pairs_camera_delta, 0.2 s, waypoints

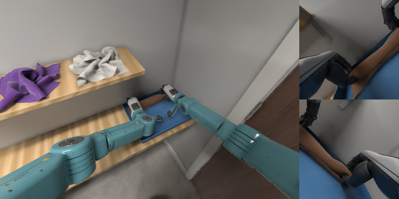R 85 -29 817, -22 16 96, -39 -92 6, 19, tips 15 30 124, 22 64 126, 4 64 126. L -96 39 752, -27 18 95, 39 92 -6, 19, tips 16 -30 124, 21 -64 126, 4 -63 126. Base. Camera 612, 0 -67 -74

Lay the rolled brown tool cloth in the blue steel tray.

R: position x=+0 y=-2 z=-1 rotation rx=-1.0 ry=+0.4 rz=-0.3 grip=+15 thumb thumb_x=+0 thumb_y=-7 thumb_z=+0 index index_x=-1 index_y=+6 index_z=-1 middle middle_x=+0 middle_y=+7 middle_z=-1 | L: position x=+0 y=-1 z=-1 rotation rx=-0.5 ry=+0.4 rz=-0.3 grip=+15 thumb thumb_x=+0 thumb_y=+7 thumb_z=+0 index index_x=+0 index_y=-6 index_z=-1 middle middle_x=+1 middle_y=-8 middle_z=+0 | base forward=+0 left=+0 turn_left=+0.0
